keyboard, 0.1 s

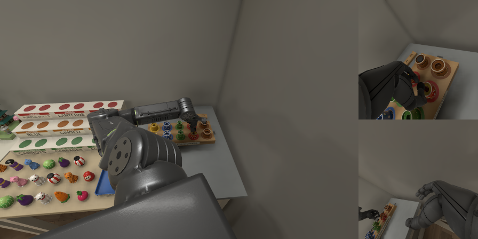R 242 479 6, -42 14 90, 89 25 38, 55, tips 12 6 104, 20 73 106, 6 73 105, -9 34 55, -18 32 50. L 78 542 490, 4 98 -17, -36 -14 -92, 8, tips 14 -24 91, 15 -51 92, 5 -37 53, -8 -36 47, -18 -35 43. Base. Head 69 44. Camera 626, 0 69 72, 100 0 0

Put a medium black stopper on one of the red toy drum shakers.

L> f3 l1 x8
